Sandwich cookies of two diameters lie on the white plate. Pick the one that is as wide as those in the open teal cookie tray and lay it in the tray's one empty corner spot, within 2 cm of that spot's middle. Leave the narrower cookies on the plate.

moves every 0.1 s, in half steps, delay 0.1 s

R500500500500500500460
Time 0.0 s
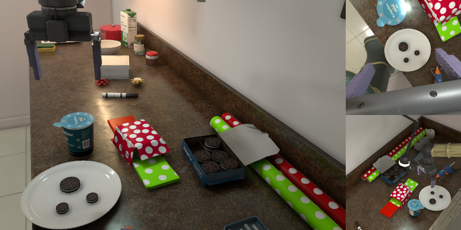C529 R445561397500600500599500511110e385486349

R499512496500502500460
R499530487502506500460
R501554480504510499474
R500576473507516497500
R497590469508520500500
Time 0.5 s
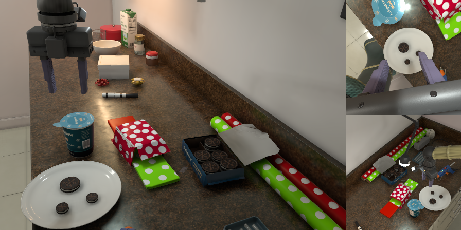C529 R445570394500600502600500505054e385486349

R498594467508520500500
R498594467509520498500
R498596465509522498500
R498594465508520500500
R500588467506516499500
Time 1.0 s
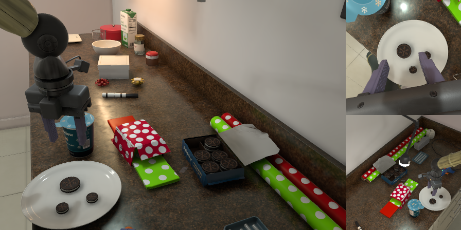C529 R444596385502600510599500485054e390487349

R498574473506514499500
R497554479504510499500
R499530485502506499500
hold
hold
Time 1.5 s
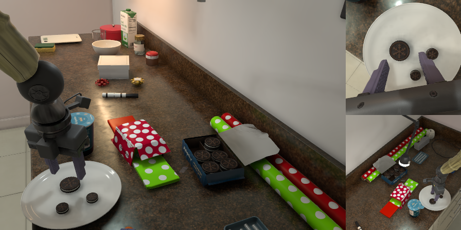C529 R444611379503599514597500476054e399491349

hold
hold
R497510505506500499500
R496520509515500497500
R495530511518500494500
R495534513517502496500
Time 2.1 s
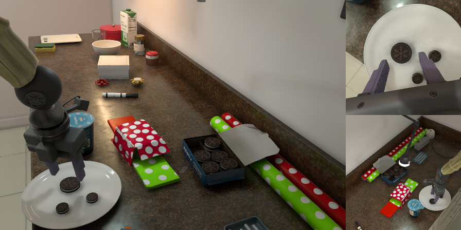C529 R444613380504598519597500476054e401492347

R497534514511502496500
R500528508
R499516504
hold
hold
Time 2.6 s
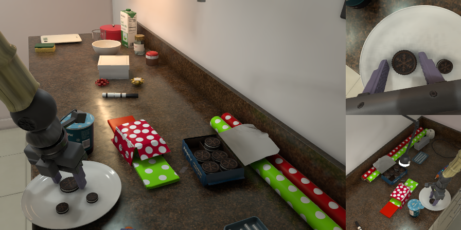C529 R443620383507596527597500475054e409496343

R500498500500500500497
R500500500500500500496
R500500500
R500500500500500500497
hold
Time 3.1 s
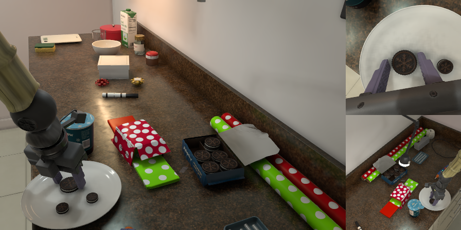C529 R443621383507596527597500475047e409496343

R500500500500500500497
hold
R500500500500500500497
hold
hold
hold
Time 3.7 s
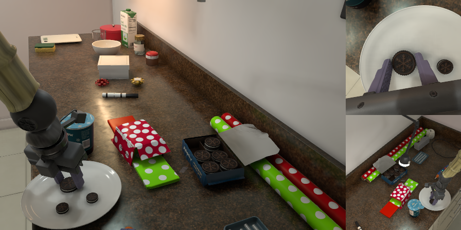C529 R443621383507596527597500475042e409496343

hold
R505480503
R515460508
R530442513500502500497
R547434519500504500496
R566440526500504500509
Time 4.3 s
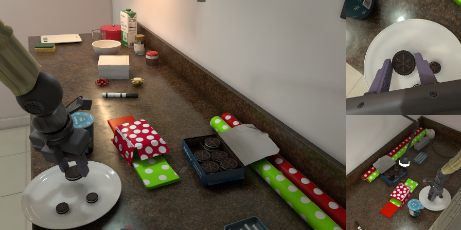C529 R446613385507596527597500474041e404493344

R579456531500504500497
R588478535500504500500
R592492536500504500500
R579498531500504500497
R541500516
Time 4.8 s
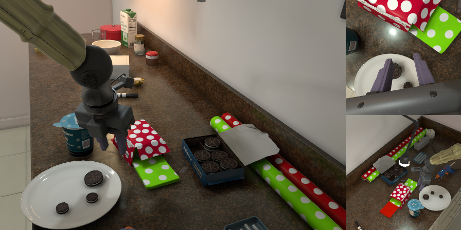C529 R467603393508596526596500471037e409497350

R510500502500500500497
hold
R500500500500500498497
hold
R500500498502500500497
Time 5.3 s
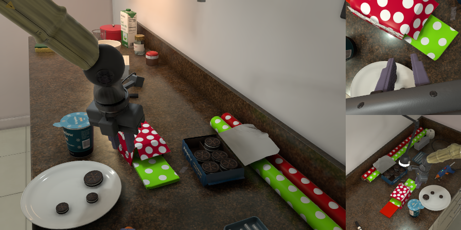C529 R473603396508596526596500470028e412499352

hold
R500500500500500500497
hold
R498500500500500500497
R498500500
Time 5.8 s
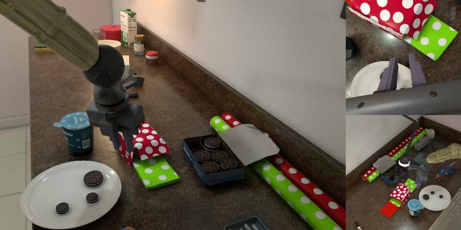C529 R473603395508596526595500470018e412499352

R500500500500500500497
hold
R500498500500500500497
hold
R500500500500500500497
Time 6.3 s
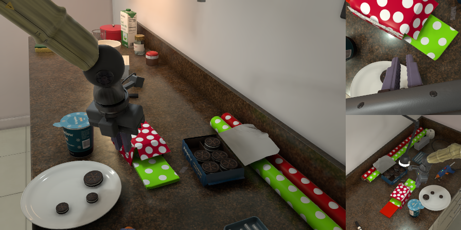C529 R473603395508596526595500470013e412499352

hold
R500500500500500500497
hold
R500498498500500500540
R491498487498504501540
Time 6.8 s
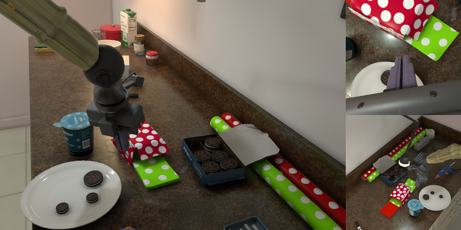C529 R473603396508596526595500470005e412499352

R473500485496508501538
R455504483491514502500
R444506476488520505500
R442512474488520505500
R445520473490518506500
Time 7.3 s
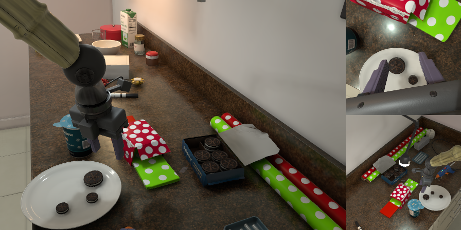C529 R463604390508598519591500459054e406496353

R456522477493514504500
R471522483493510503500
R488514491496506501500
hold
hold
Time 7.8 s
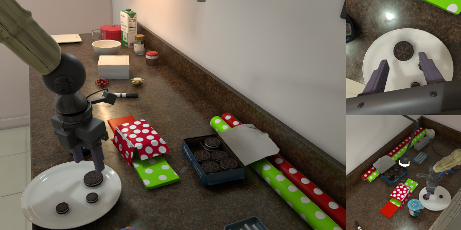C529 R454609386507599512586500450054e402494356

R500500500
hold
R500504502505500497500
R500510502510500492500
R500516500517498488500
R501522502522498485500
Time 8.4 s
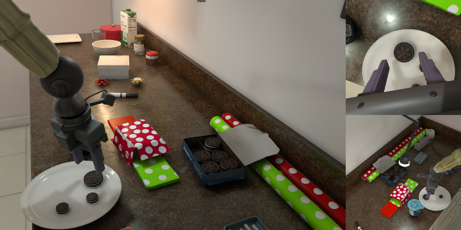C529 R454611386510598516586499450054e402494354

R505526503522500485500
R505530505518500486500
R505528505510500492500
R503526507505500497500
R501516506
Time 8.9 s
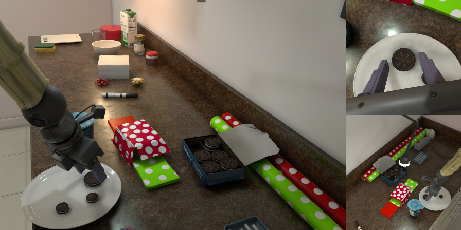C529 R455618387521593531587497450054e412497342

hold
hold
R500500500
hold
R500498498500500500497
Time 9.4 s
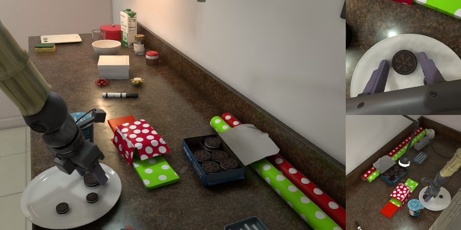C529 R455620388521592532587497450054e414498341

R500498498500500500496
hold
R502500499500500500497
hold
R500500500500500500497
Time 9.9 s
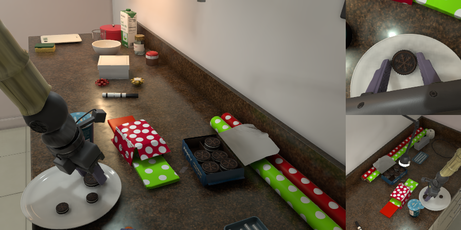C529 R455620388521592532587497450047e414498341

hold
R498500500500500500497
hold
R500500502
hold
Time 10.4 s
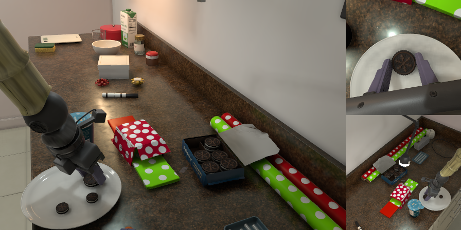C529 R456620388521592532587497450042e414498341

hold
R505480503
R513460505500498502500
R528442513498496501500
R543434518498496501497
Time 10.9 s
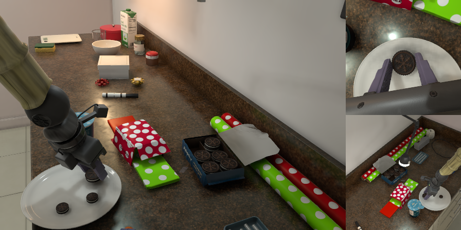C529 R457616389521592532587498451042e411496342

R562442525497496503496
R576458528497494503509
R588478529497494503497
R591492534497496503500
R589500542496496501500
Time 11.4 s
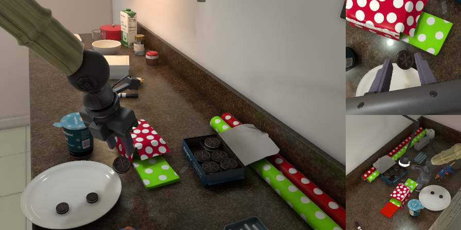C529 R474603395516594530589499455039e411498350

R573502538498496500497
R539500519500498500500
R510498502500500500497
R499498498500500498500
R500500500500500498497
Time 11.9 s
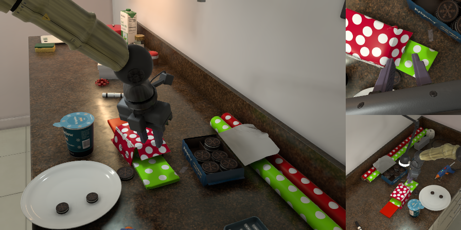C529 R489603402514595529590499457031e420507356

R500500500500500500500
R500500498500500500497
hold
R500500498500500500497
hold
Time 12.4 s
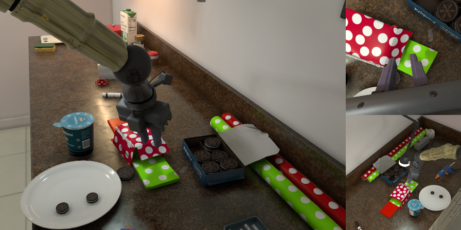C529 R489603402515595529590499457025e420507356

R500498500500500500497
hold
R500498500500500500497
hold
R500500500500500500497
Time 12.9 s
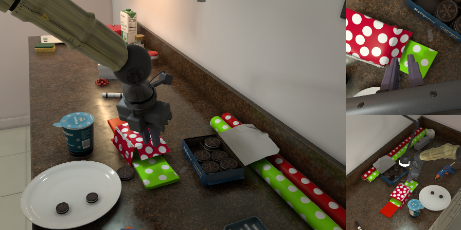C529 R489603402515595529590499457016e420507356

hold
R500500500500500500497
R500500498
R501500496500500500497
hold
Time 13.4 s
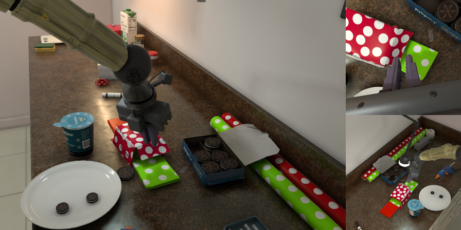C529 R489603402515595529590499457010e420507356

R500500502500500500497
R496498499500504500540
R489498495500510500540
R480500491500516502540
R470500489500524502524
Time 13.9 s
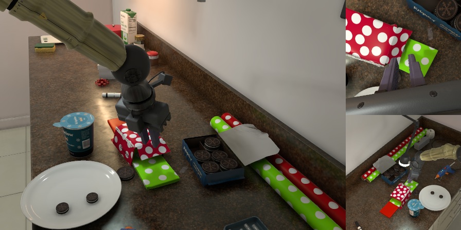C529 R488603402516595528589499454030e419506356

R466502486500530502500
R464502485498532501500
R466504486497532503500
R469506482497534503500
R469514482500534502500
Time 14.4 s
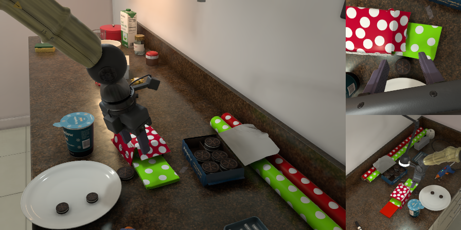C529 R479604398520595522573500432054e411501360

R464530487500530502500
R465536490498524501500
R477532493498518501500
R487522495500512502500
hold
